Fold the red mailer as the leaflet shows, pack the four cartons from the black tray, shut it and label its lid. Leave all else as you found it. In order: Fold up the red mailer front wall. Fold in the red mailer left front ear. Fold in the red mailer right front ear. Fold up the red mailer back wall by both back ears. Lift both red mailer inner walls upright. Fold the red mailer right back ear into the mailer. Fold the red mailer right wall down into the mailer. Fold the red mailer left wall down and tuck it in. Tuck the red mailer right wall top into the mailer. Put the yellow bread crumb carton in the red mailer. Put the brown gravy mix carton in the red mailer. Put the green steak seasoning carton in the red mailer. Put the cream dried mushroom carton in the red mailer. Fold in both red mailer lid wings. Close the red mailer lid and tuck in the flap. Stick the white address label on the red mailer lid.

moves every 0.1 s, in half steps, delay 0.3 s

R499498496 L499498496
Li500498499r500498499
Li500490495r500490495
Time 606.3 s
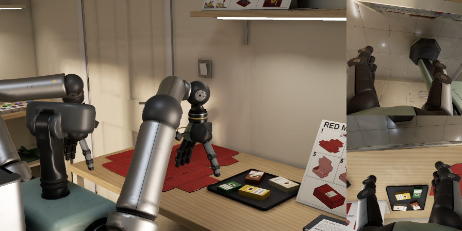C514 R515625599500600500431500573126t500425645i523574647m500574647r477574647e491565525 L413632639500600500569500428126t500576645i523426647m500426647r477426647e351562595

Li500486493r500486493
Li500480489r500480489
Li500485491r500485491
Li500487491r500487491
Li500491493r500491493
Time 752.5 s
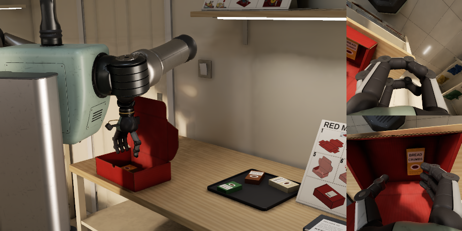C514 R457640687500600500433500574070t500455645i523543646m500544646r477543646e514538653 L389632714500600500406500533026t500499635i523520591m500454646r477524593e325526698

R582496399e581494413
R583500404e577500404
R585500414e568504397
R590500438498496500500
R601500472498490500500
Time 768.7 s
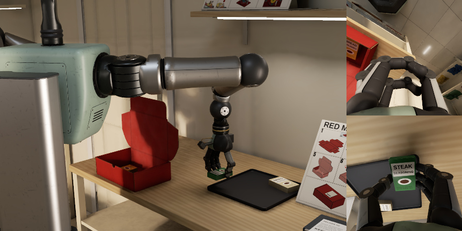C514 R533648651500600501440500580045t500468644i523531646m500531646r477531646e554548588 L389632713500600500406500533026t500499635i523520591m500454646r477524593e325526698

R384474492498492502500e482488577
R384478492498494502500e475478590
R393480492500494500500e469466594
R434486494
R477494496
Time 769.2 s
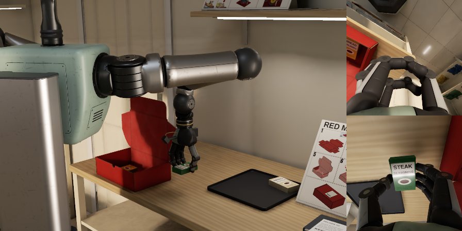C514 R501642650500600500435500576045t500468644i523531646m500531646r477531646e550544607 L389632713500600500406500533026t500499635i523520591m500454646r477524593e325526698

hold
hold
R502498498500500502500
hold
R479498520
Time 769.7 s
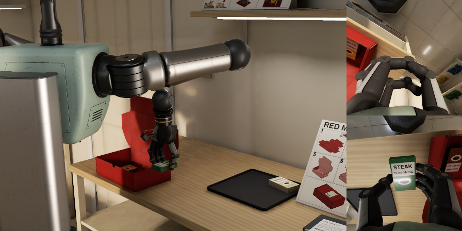C514 R489640649501600500433500575045t500468644i523531646m500531646r477531646e547541615 L389632714500600500406500533026t500499635i523520591m500454646r477524593e325526698

R446498559
R423500588e431492615
R416500594
R418498593
R421498589e417490585
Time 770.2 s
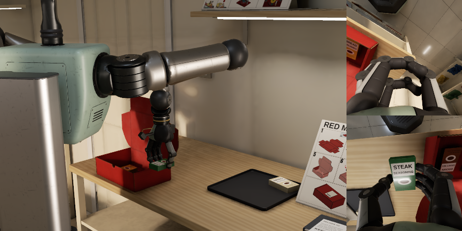C514 R479640660500600500433500575045t500468644i523531646m500531646r477531646e539540629 L389632713500600500406500533026t500499635i523520591m500454646r477524593e325527698

R427498583e409476577
R429498585502500500500e409488568
R431500585e417502557
R432504582e412510552
R444518570
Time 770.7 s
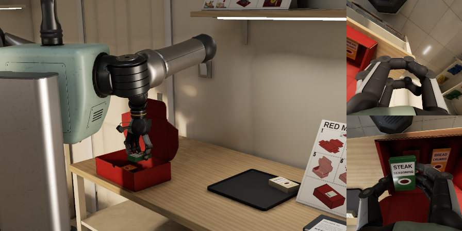C514 R460640683500600499433501575045t500468644i523531646m500531646r477531646e515537652 L389632714500600500406500533026t500499635i523520591m500454646r477524593e325526698

R462536546
R480556524
R495566507
R504562497
R501546496
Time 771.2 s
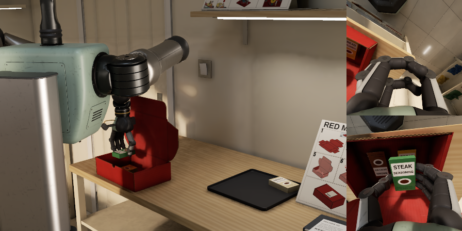C514 R445646701500600499434501575045t500468644i523531646m500531646r477531646e497543662 L389632714500600500406500533026t500499635i523520591m500454646r477524593e325526698

R502526498
hold
hold
hold
hold
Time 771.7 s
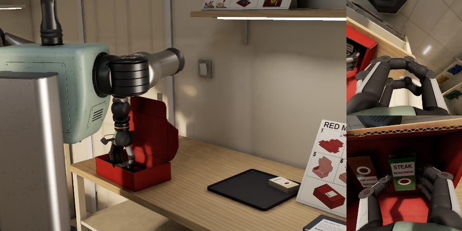C514 R444659702500600500434500575045t500468644i523531646m500531646r477531646e496551663 L389632714500600500406500533026t500499635i523520591m500454646r477524593e325526698

hold
hold
R503498495
R505498495
hold
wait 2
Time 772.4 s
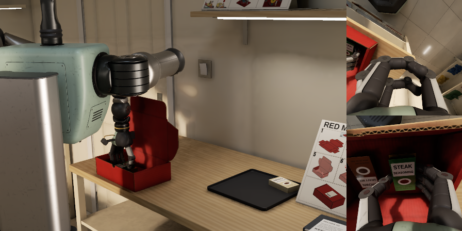C514 R445659701500600500434500575045t500468644i523531646m500531646r477531646e497551662 L389632714500600500406500533026t500499635i523520591m500454646r477524593e325526698

Rt500505500i500497500m500497500r500497500
Rt500501500i500499500m500499500r500499500
Rt500499500i500501500m500501500r500501500
hold
Rt500499500i500501500m500501500r500501500
Ri500502500m500501500r500501500
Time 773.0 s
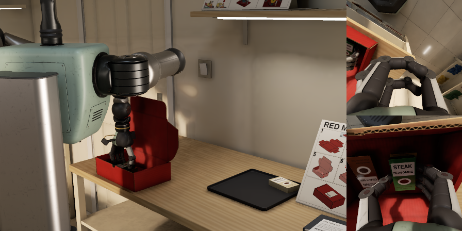C514 R445658701500600500434500575048t500466645i523532646m500532646r477532646e497551662 L389632714500600500406500533026t500499635i523520591m500454646r477524593e325526698

Rt500496500i500504500m500504500r500504500
Rt500491500i500508500m500508500r500508500
Rt500489500i500511500m500511500r500511500
Rr500508500
Ri500505500
hold
R502482498
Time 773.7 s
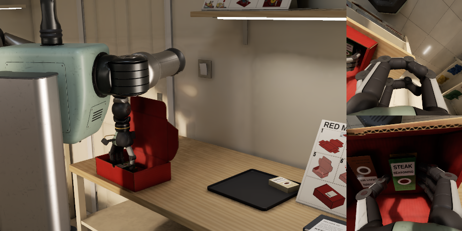C514 R445658701500600500434500575069t500456645i523543646m500543646r477543646e497551662 L389632714500600500406500533026t500499635i523520591m500454646r477524593e325526698

R502446498
R504420491
R516424477
R534442457
R554466431
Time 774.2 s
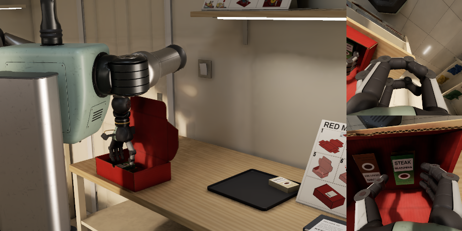C514 R446646700500600500434500575071t500455645i523544646m500544646r477543646e499545661 L389632714500600500406500533026t500499635i523520591m500454646r477524593e325526698

R569482413
R577492404
R581496401e585490433
R580496399
R579496401
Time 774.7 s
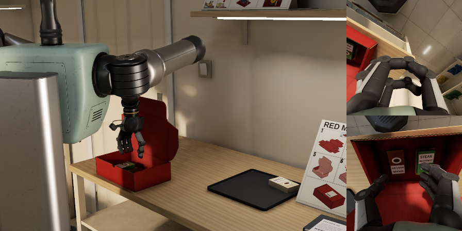C514 R463640680500600500434500575071t500454645i523544646m500544646r477543646e519539649 L389632714500600500406500533026t500499635i523520591m500454646r477524593e325526698

R581498403
R585500412498496500500
R592500427498490500500e562502390
R600500446500480498500e555498385
R608502471500470498500
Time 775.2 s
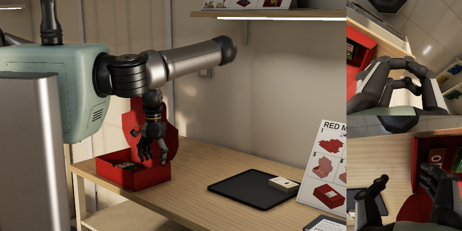C514 R483639657500600500433499574071t500454645i523544646m500544646r477543646e542539624 L389632714500600500406500533026t500499635i523520591m500454646r477524593e325526698

R616504488498464500500
R620502499498458500500
R622502507500454498500
R624502507502452498500e505502452
R624502507502452498500
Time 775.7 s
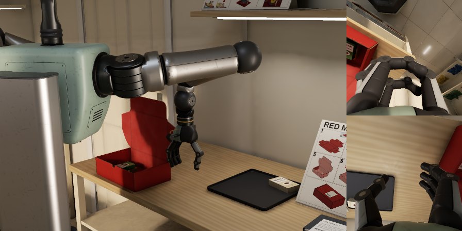C514 R514640650499600500414499552071t500454645i523544646m500544646r477543646e553541594 L389632713500600500406500533026t500499635i523520591m500454646r477524593e325526698

R624502507500452498500
R623502505500452498500
R623502505500454498500
R622502507500454498500
R624502507502452498500e497492529
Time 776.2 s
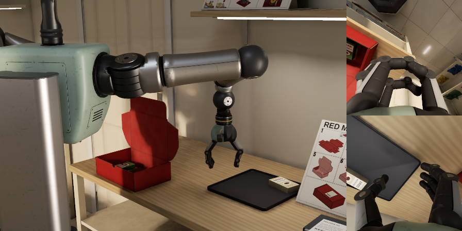C514 R548641652499600500400499510071t500454645i523544646m500544646r477543646e554543584 L389632713500600500406500533026t500499635i523520591m500454646r477524593e325526698

R622502507502454498500e496494542
R617500506500454498500e494502554
R607498506500458498500e492512563
R595498504502464498500e489520561
R568500503502474498500
